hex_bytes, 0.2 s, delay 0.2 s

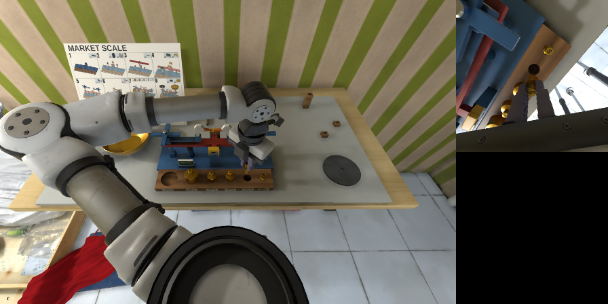R 57 473 323, 0 100 0, 73 0 -68, 14. Base. Head 0 52. Camera 585, 0 79 61, 100 0 0

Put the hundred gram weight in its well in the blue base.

7FE804820800800800FF6800800800800800
